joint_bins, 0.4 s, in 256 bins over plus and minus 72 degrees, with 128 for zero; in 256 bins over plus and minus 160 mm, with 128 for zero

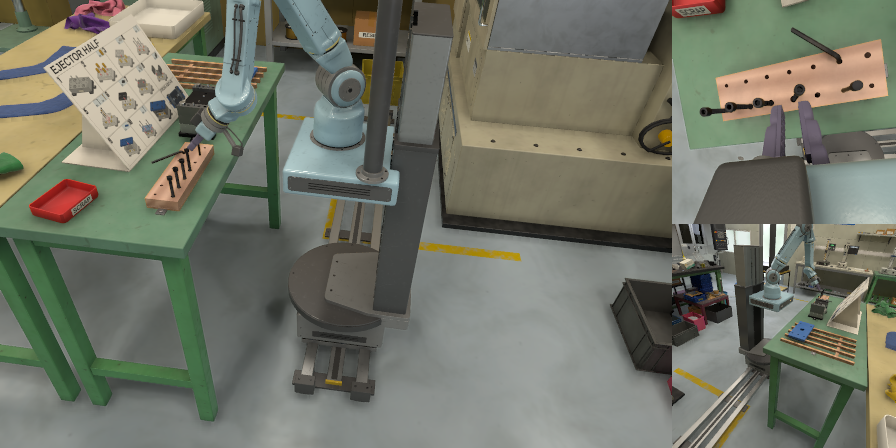R joints -33 26 20 138 -122 45 141, 400 265 934, 65 4 -76, 2 -100 -3, 15. Torso joints 516. Base. Camera -92 1323 1597, 8 -77 -63, -99 -14 4

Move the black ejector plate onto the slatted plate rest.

136 116 127 121 178 99 69 52 128 128 128 128
